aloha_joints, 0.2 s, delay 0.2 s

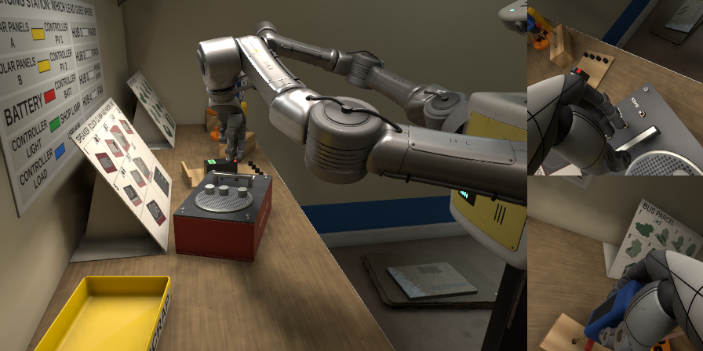R joints 62 94 -46 83 81 -70 29, 633 -682 1051, 1 -1 -100, 93 -36 1, 35, tips 15 26 134, 24 77 135, 7 78 135, -12 77 131. L joints 97 7 -51 60 94 -90 -30, 627 -201 990, 5 24 -97, 22 95 24, 28, tips 15 -29 134, 25 -73 135, 7 -73 135, -11 -44 71. Torso joints 578. Base. Camera 615 645 1271, -7 -93 -36, -100 6 2
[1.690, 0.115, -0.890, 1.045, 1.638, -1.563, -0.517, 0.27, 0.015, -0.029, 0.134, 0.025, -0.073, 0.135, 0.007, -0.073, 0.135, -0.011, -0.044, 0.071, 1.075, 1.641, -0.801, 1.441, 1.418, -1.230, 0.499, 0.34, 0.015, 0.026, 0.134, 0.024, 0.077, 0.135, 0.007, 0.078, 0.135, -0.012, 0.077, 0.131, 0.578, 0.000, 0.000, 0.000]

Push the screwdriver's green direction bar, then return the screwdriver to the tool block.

[1.689, 0.115, -0.890, 1.046, 1.638, -1.563, -0.516, 0.27, 0.015, -0.029, 0.135, 0.025, -0.073, 0.135, 0.007, -0.073, 0.135, -0.011, -0.044, 0.071, 0.945, 1.659, -0.819, 1.508, 1.398, -1.092, 0.562, 0.20, 0.020, 0.061, 0.122, 0.023, 0.057, 0.130, 0.006, 0.067, 0.132, -0.012, 0.072, 0.130, 0.579, 0.000, 0.000, 0.000]
